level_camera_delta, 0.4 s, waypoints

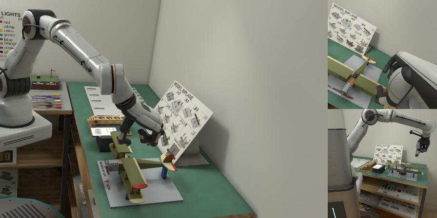R 0 557 1011, -7 99 15, 94 1 35, 32, tips 22 29 159, 22 104 161, 9 61 105, -14 57 94, -30 56 84. Base. Camera 793, 6 38 92, 99 -16 0

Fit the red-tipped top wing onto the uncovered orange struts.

R512501468500500500501t499500500i500501500m500499499r500500500l500500500 B500500500
